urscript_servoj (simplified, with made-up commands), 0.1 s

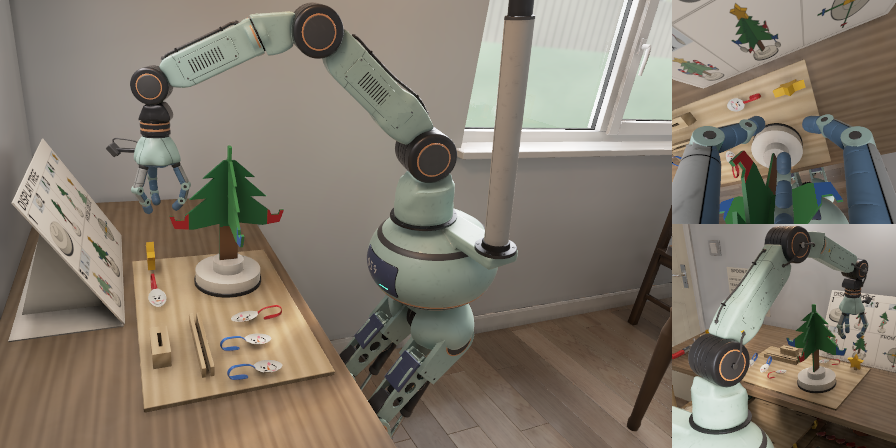R joints 14 34 75 5 63 126, 555 -126 957, -1 5 -100, -79 -61 -2, 49, tips 0 -33 147, 28 16 147, -28 16 147. Torso joints 249. Base. Camera 666 949 1372, -42 -82 -39, -90 42 9
servoj([0.2405, 0.5999, 1.3132, 0.0945, 1.1008, 2.1991])
rq_move(166)
set_thumb([0.000, -0.033, 0.147])
set_index([0.028, 0.016, 0.147])
set_middle([-0.028, 0.016, 0.147])
set_torso([0.249])
set_base([0.000, 0.000, 0.0000])

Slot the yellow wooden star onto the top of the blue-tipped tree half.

servoj([0.2459, 0.6555, 1.3167, 0.0858, 1.0175, 2.5244])
set_index([0.029, 0.016, 0.147])
set_middle([-0.028, 0.017, 0.147])
set_base([0.000, 0.000, 0.0001])
